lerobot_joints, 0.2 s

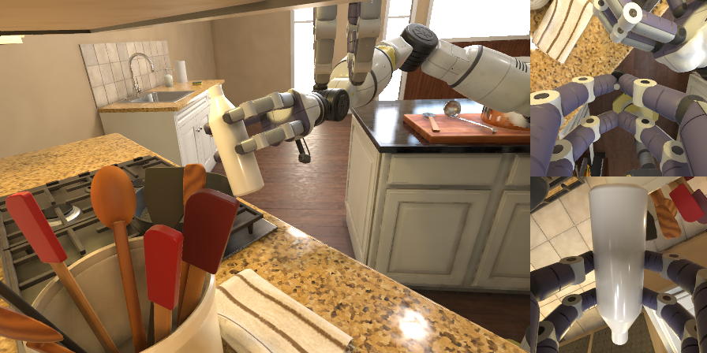R joints 116 7 -121 73 -53 -16 112, 992 229 256, 61 79 -1, -71 55 43, 50, tips 30 -37 233, 29 39 233, -29 38 233, -29 -36 233. L joints 135 9 -121 40 135 -111 118, 791 224 369, 0 0 -100, 0 -100 0, 1, tips 30 11 234, 29 -15 234, -29 -11 233, -29 9 233. Torso joints 473. Camera 847 767 427, 13 -90 -42, -99 -12 -4
{"right_j1.pos": 116.0, "right_j2.pos": 7.2, "right_j3.pos": -121.5, "right_j4.pos": 72.9, "right_j5.pos": -52.7, "right_j6.pos": -15.9, "right_j7.pos": 112.3, "right_grip.pos": 25, "right_thumb_x.pos": 29.7, "right_thumb_y.pos": -36.7, "right_thumb_z.pos": 233.1, "right_index_x.pos": 29.5, "right_index_y.pos": 38.9, "right_index_z.pos": 232.9, "right_middle_x.pos": -29.5, "right_middle_y.pos": 37.7, "right_middle_z.pos": 232.6, "right_ring_x.pos": -29.5, "right_ring_y.pos": -36.2, "right_ring_z.pos": 232.5, "left_j1.pos": 135.2, "left_j2.pos": 8.5, "left_j3.pos": -120.7, "left_j4.pos": 39.8, "left_j5.pos": 134.7, "left_j6.pos": -111.0, "left_j7.pos": 117.5, "left_grip.pos": 0, "left_thumb_x.pos": 29.5, "left_thumb_y.pos": 10.9, "left_thumb_z.pos": 233.6, "left_index_x.pos": 29.5, "left_index_y.pos": -15.4, "left_index_z.pos": 233.6, "left_middle_x.pos": -29.5, "left_middle_y.pos": -10.6, "left_middle_z.pos": 233.2, "left_ring_x.pos": -29.5, "left_ring_y.pos": 8.7, "left_ring_z.pos": 233.3, "t1.pos": 473.2}

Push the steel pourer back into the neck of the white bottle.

{"right_j1.pos": 115.4, "right_j2.pos": 9.4, "right_j3.pos": -120.2, "right_j4.pos": 75.9, "right_j5.pos": -63.3, "right_j6.pos": -16.1, "right_j7.pos": 112.3, "right_grip.pos": 17, "right_thumb_x.pos": 29.6, "right_thumb_y.pos": 1.4, "right_thumb_z.pos": 218.0, "right_index_x.pos": 29.5, "right_index_y.pos": -15.3, "right_index_z.pos": 208.3, "right_middle_x.pos": -29.5, "right_middle_y.pos": -16.3, "right_middle_z.pos": 208.6, "right_ring_x.pos": -29.5, "right_ring_y.pos": 15.7, "right_ring_z.pos": 208.6, "left_j1.pos": 135.2, "left_j2.pos": 8.6, "left_j3.pos": -120.7, "left_j4.pos": 40.1, "left_j5.pos": 134.7, "left_j6.pos": -110.9, "left_j7.pos": 117.6, "left_grip.pos": 0, "left_thumb_x.pos": 29.7, "left_thumb_y.pos": -3.1, "left_thumb_z.pos": 227.6, "left_index_x.pos": 31.5, "left_index_y.pos": 11.6, "left_index_z.pos": 219.6, "left_middle_x.pos": -29.5, "left_middle_y.pos": 13.1, "left_middle_z.pos": 221.1, "left_ring_x.pos": -29.5, "left_ring_y.pos": -15.3, "left_ring_z.pos": 221.2, "t1.pos": 474.1}
